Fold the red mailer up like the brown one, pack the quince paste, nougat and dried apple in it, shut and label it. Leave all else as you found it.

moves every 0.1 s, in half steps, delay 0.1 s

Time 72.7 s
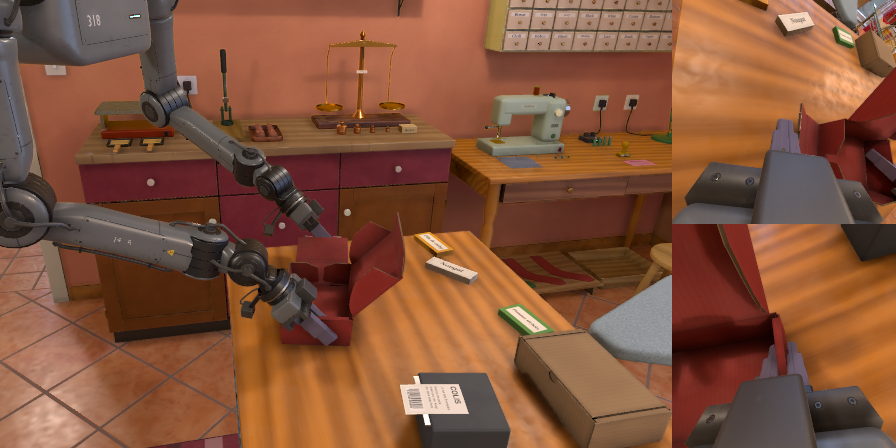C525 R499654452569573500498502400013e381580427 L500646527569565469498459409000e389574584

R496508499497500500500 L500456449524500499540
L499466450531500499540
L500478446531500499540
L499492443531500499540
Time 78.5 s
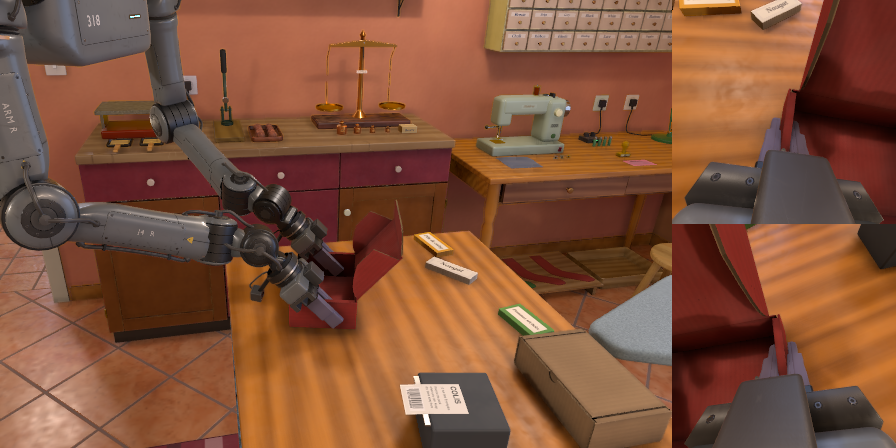C525 R503652465569572498497500400013e391580423 L504652515569572498498499400013e400580565

R529502598 L532500605e505484561
R529502589 L532502595e509486553
R525506574e550482556 L529506579e508488537
R513512541e536486529 L515512548e508494519
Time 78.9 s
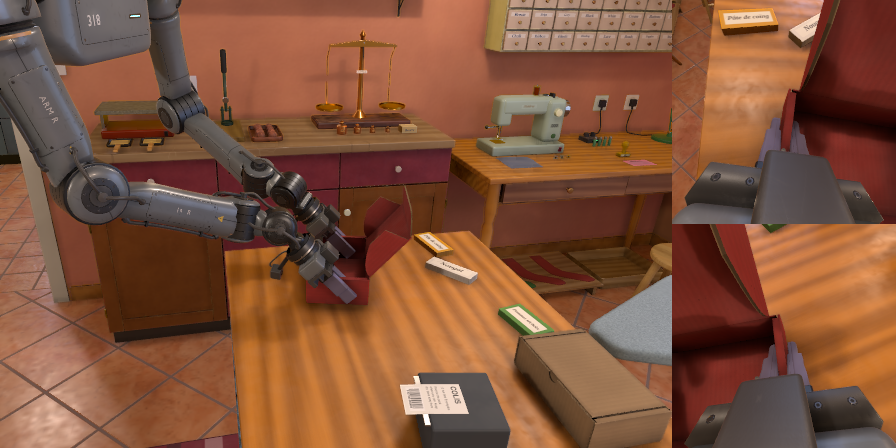C525 R510652486569572498497500400013e403577440 L511652536569572498497499400013e401577578

R501514511500498503519 L505514517501498498519
hold
R498504496
R500502500
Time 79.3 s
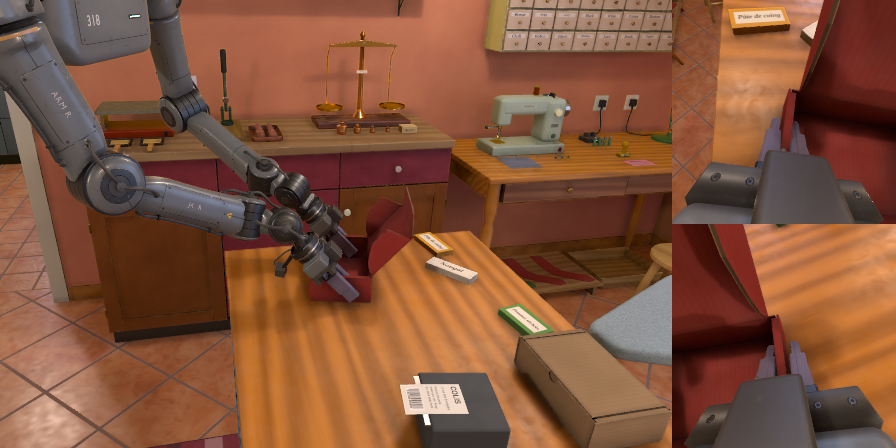C525 R511654490569573498498500400027e408575445 L512654540569572498498500400013e402576580

L501500498
R498502499500500500500
hold
hold
R482466501 L483464499
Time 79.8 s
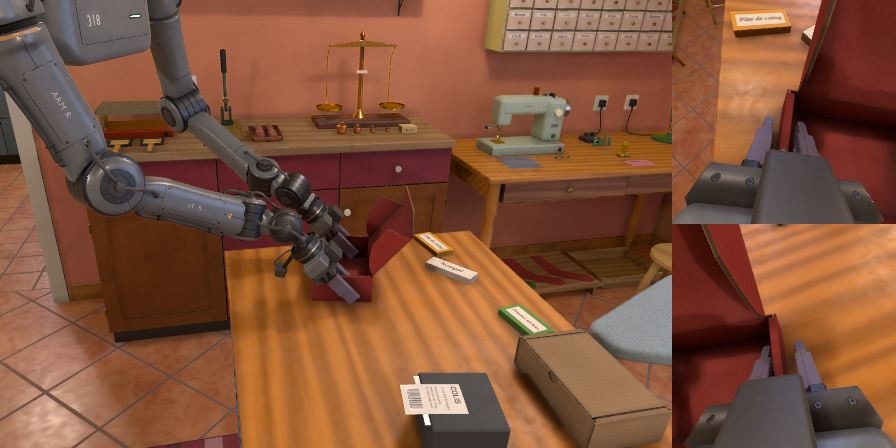C525 R511654490569573498498500400032e408575445 L512654540570572499498500400032e402576580

R466430501 L464428500
R459420503499500507500 L458420502501500508500
R465420503500500516500 L465422503501500518500
R476426504500502526500 L477426500500502526500
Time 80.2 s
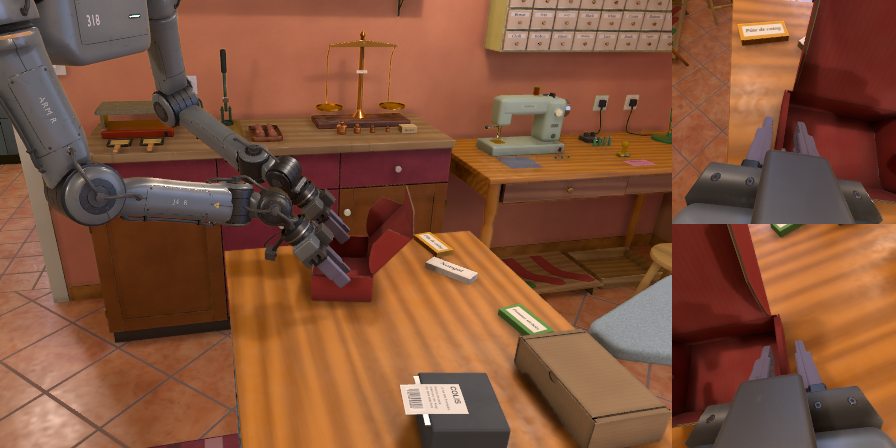C525 R504642490567574499498500400032e401578439 L506642540568574499498500400032e396574586

R479436501499502533500 L480436499499502533500
R482442503499502533500 L483442502501502534500
R486450502499502530500 L483450502502502530500
R492470501501500518500 L489472501501500518500
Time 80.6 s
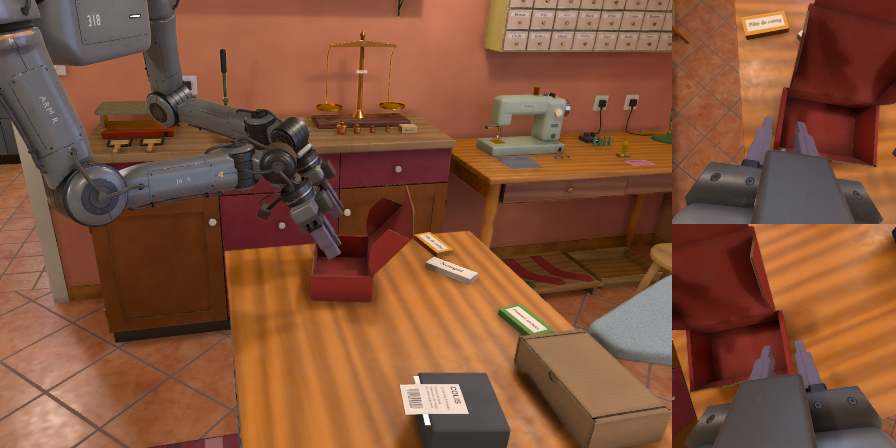C525 R499627491549587498497500400032e404577439 L501627540550587498497500400032e393575582

hold
hold
hold
hold
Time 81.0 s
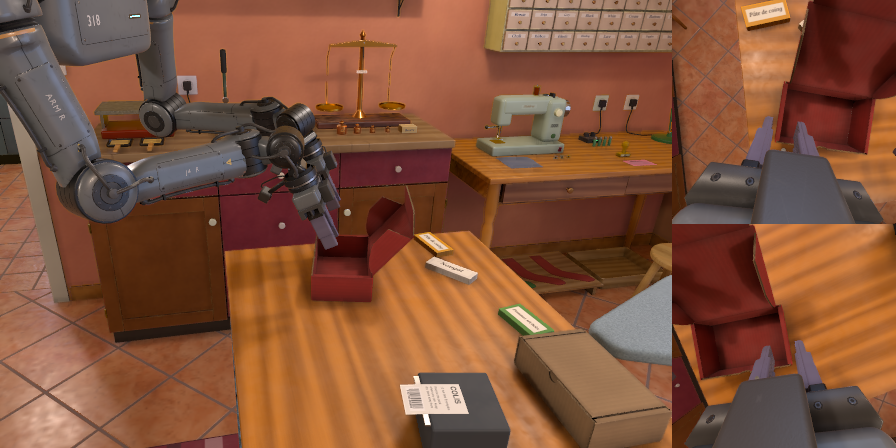C525 R498623491542591499497500400032e407577439 L500623541543590498496500400032e392578573

R500500500
B500500502
B500499506
B499498512
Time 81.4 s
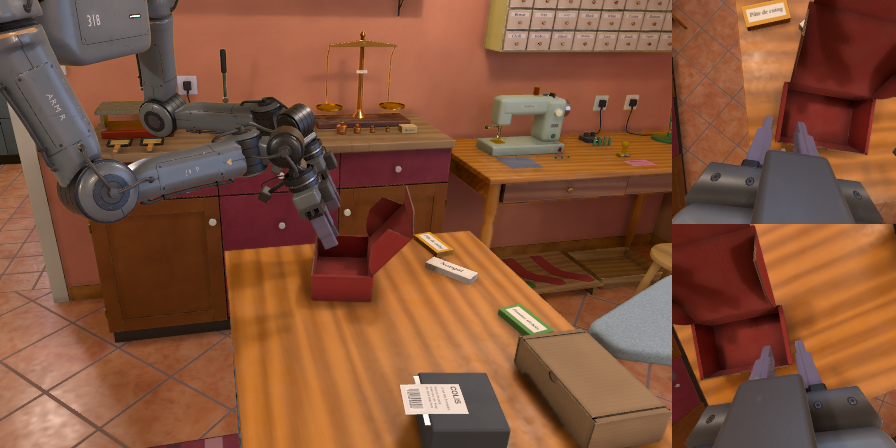C525 R498623491542591499497500400032e407577439 L500623541543590498497500400032e392578573

B499497519
L499500502 B498496526
B498495533
B498494539
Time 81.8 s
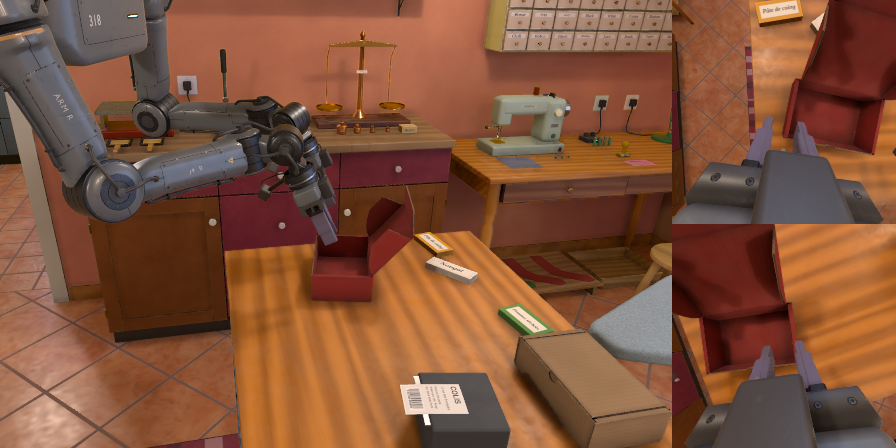C525 R497623497542591501503500400032e409577440 L496623546543590501502500400032e387578573

B497493544
B497492549
B497491555
B497491560
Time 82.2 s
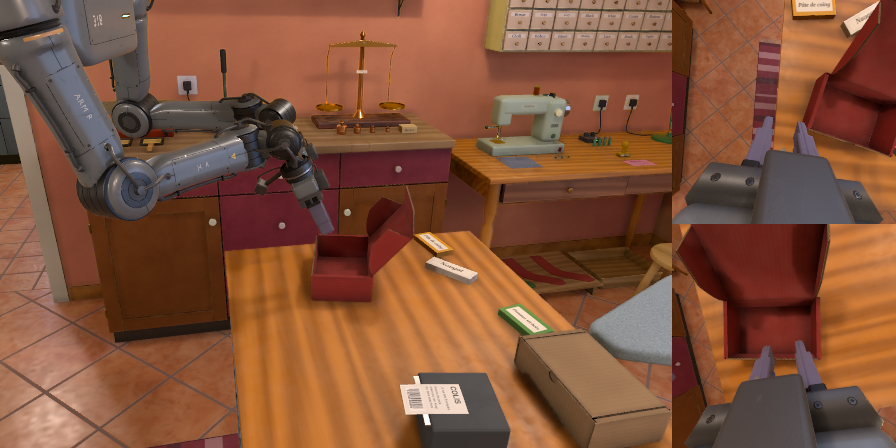C525 R494623509542591507516500401032e415576441 L486623558542590506516500401032e374578570

B496490564
B496489568
B496488572
B496488575
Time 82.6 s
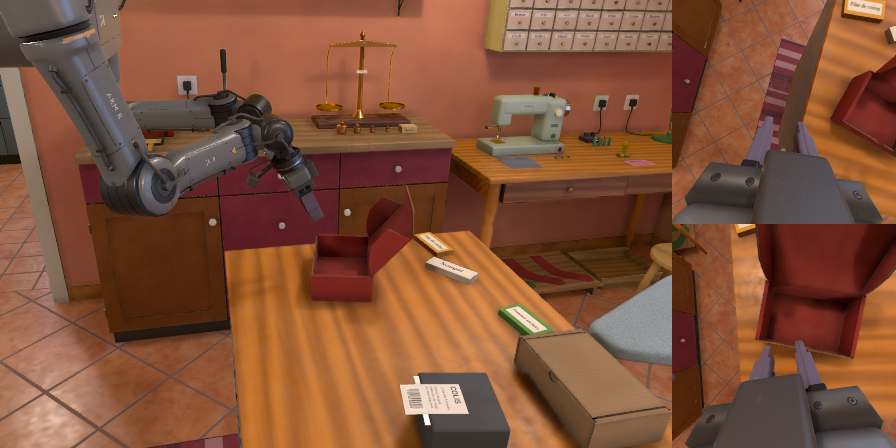C525 R487623527540591515535500406032e422576444 L469623574540590515535500406032e357578562

B496488577
B496488579
B495487580
B495487582
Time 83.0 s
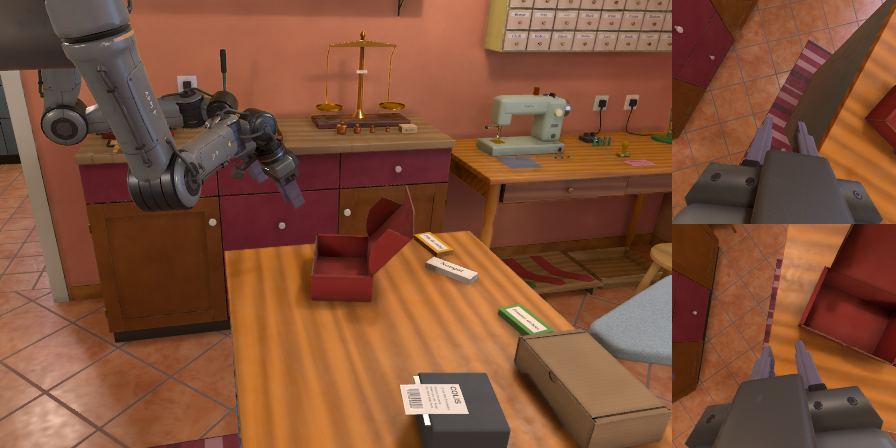C525 R473623546535591524557500418032e431576450 L445623587535590524556500417032e339578549

B496487582
B496487582
B496487581
B495487580
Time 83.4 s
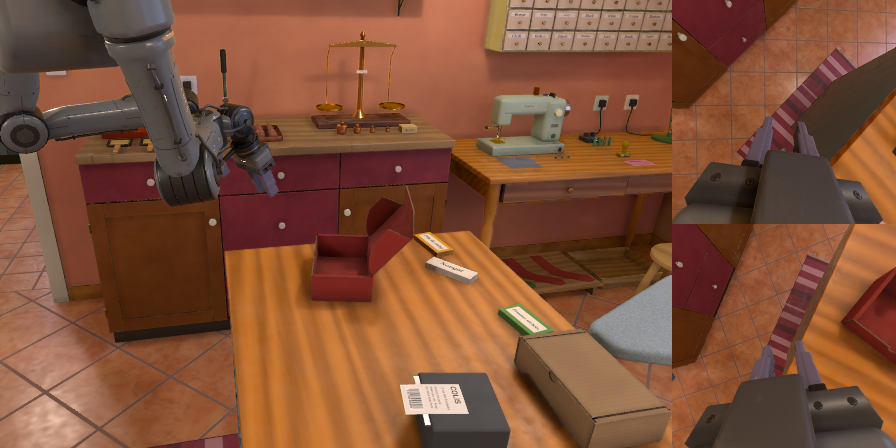C525 R454623562528591532576500435032e437576459 L417623595528590532576499434032e324578531

B495488579
B496488577
B496488573
B496489570
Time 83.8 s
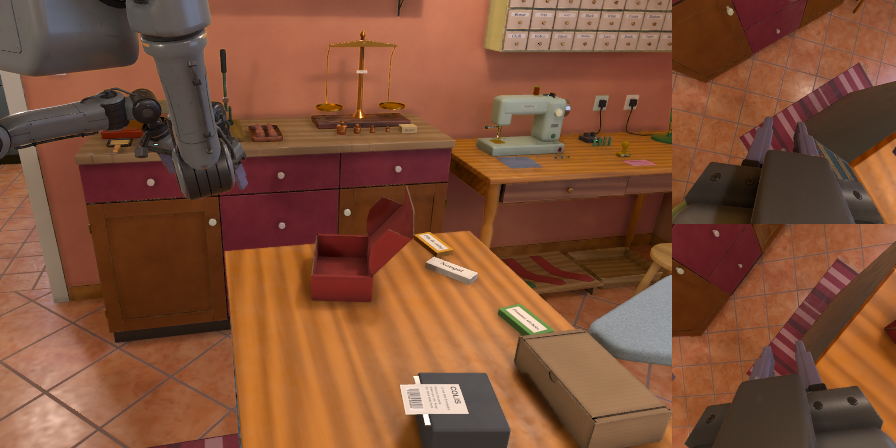C525 R432623572519591538589500455032e442576468 L388623595520590538589500455032e314578510

B496490566
B497490563
B497491558
B497492553
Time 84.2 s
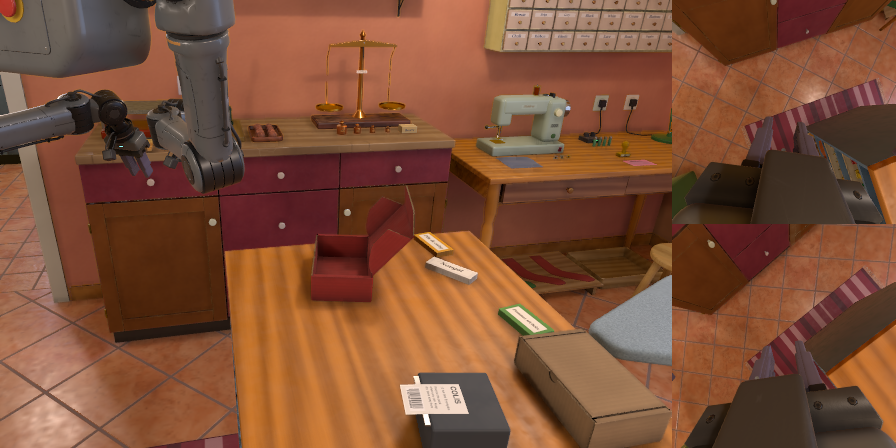C525 R413623577511591541597500475032e443576477 L365623589511590541597500475032e310578491

B497493547
B497493542
B498494536
B498495530
